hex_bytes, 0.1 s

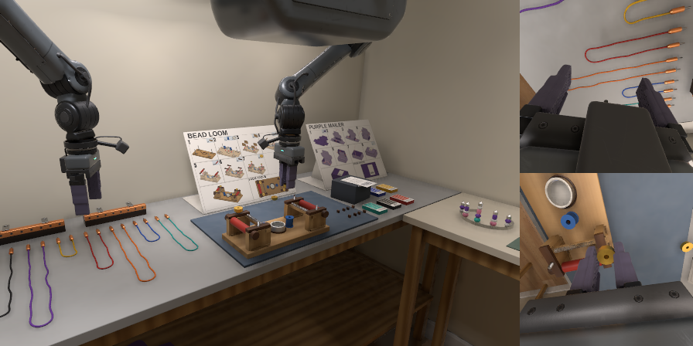R 92 317 982, -1 100 0, -54 -1 84, 24. L -411 298 749, 0 100 0, -19 0 98, 94. Base. Camera 457, 1 28 96, 100 -2 0

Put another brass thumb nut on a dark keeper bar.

8A97A67E980B7EA722CC8800800800800800800000800800800
